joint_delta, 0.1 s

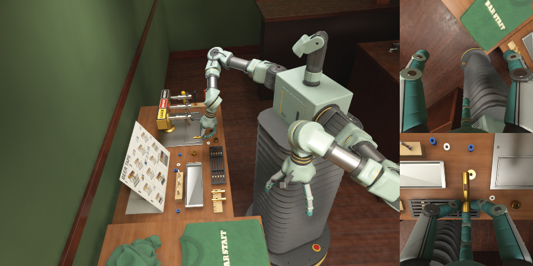R joints 98 67 -126 132 -144 79 11, 386 -340 151, 22 -7 -97, -75 -65 -12, 11, tips 0 -17 146, 14 8 146, -7 4 143. L joints 129 71 -96 121 -116 140 -33, 334 358 450, 0 0 -100, 84 -54 0, 142, tips 0 82 147, 71 -41 147, -71 -41 147. Torso joints 428. Base. Camera 758 808 1204, -22 -73 -65, -93 35 -8

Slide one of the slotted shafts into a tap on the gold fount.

R540643501499527506340489t501517491i484483487m509495495 L499500500501500499501500 B500500500
